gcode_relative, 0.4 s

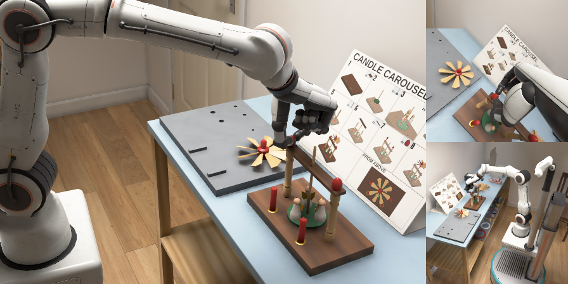R 634 -106 995, 0 -1 -100, 94 35 0, 3, tips 22 48 155, 26 81 157, 9 65 87, -14 62 78, -32 60 71. Base. Camera 129 -967 1609, 29 80 -53, 94 -34 0

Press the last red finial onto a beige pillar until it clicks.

G91 G1 X-0.1 Y-0.2 Z-6.0 A0.0 B0.0 C0.0 S0.0
